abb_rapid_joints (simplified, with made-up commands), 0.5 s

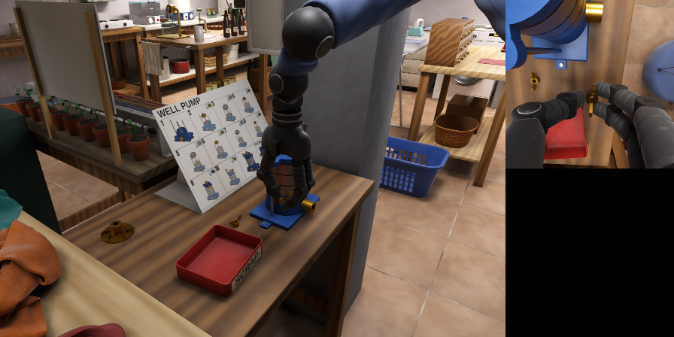R joints 14 126 -22 125 -65 25 -10, 437 -647 125, 0 0 -100, -63 78 0, 6, tips 0 -16 176, 15 14 178, -15 12 178. Torso joints 465. Base. Camera 682 -1 554, -23 -86 -46, -97 26 -1
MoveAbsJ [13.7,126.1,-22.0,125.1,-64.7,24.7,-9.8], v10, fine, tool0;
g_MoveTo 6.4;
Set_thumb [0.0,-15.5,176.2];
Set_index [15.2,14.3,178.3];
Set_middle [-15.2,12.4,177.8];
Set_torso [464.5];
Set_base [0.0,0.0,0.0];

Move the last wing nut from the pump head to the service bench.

MoveAbsJ [9.9,119.4,-25.2,127.4,-61.5,14.5,-7.1], v200, fine, tool0;
g_MoveTo 0.0;
Set_thumb [0.0,-7.7,173.3];
Set_index [15.2,6.3,175.2];
Set_middle [-15.2,6.6,175.8];
